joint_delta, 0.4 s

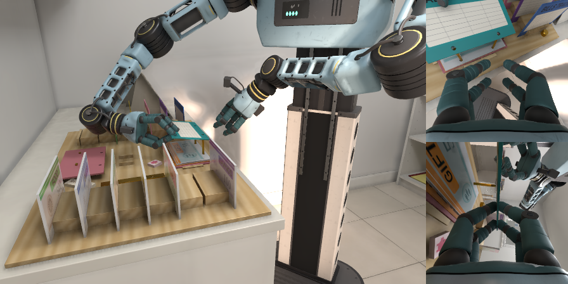R joints 40 58 -82 57 -26 102 38, 321 -291 890, -38 92 -14, -14 9 99, 0, tips 19 -4 129, 19 6 131, -19 6 131, -19 -5 131. L joints 54 0 -112 110 -162 51 -23, 174 -219 886, 6 -70 -71, -91 -34 25, 19, tips 19 18 131, 19 -18 131, -19 -18 131, -19 18 131. Torso joints 767. Base. Camera 894 213 1140, -79 -51 -34, -54 84 -2

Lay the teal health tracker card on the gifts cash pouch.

R497501500503484476479500t500531475i500454451m500456451r500545450 L500500500500500500500501t500500500i500500500m500500500r500500499 B500500500
